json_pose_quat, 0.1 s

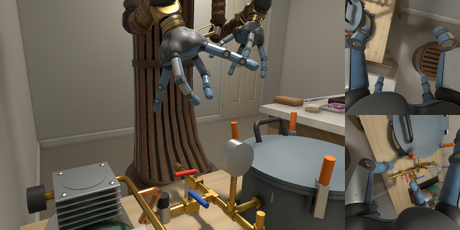R 726 -305 901, 38 24 -90, 54 -84 1, 71, tips 0 -46 179, 146 0 158, 0 44 179, -146 0 158. L 483 38 963, 11 -48 -87, -55 -76 35, 195, tips 0 110 179, 110 0 179, 0 -110 179, -110 0 179. Camera 1227 -660 1011, -85 46 -26, 47 88 1
{"right": {"position": [0.726, -0.305, 0.901], "rotation": [0.061, -0.934, -0.274, -0.221], "gripper": 0.071, "thumb": [0.000, -0.046, 0.179], "index": [0.146, 0.000, 0.158], "middle": [0.000, 0.044, 0.179], "ring": [-0.146, 0.000, 0.158]}, "left": {"position": [0.483, 0.038, 0.963], "rotation": [0.222, 0.929, -0.269, 0.124], "gripper": 0.195, "thumb": [0.000, 0.110, 0.179], "index": [0.110, 0.000, 0.179], "middle": [0.000, -0.110, 0.179], "ring": [-0.110, 0.000, 0.179]}}

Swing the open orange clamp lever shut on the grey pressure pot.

{"right": {"position": [0.703, -0.308, 0.928], "rotation": [0.062, -0.934, -0.278, -0.216], "gripper": 0.080, "thumb": [0.000, -0.049, 0.179], "middle": [0.000, 0.050, 0.179]}, "left": {"position": [0.484, 0.039, 0.963], "rotation": [0.221, 0.929, -0.268, 0.125]}}
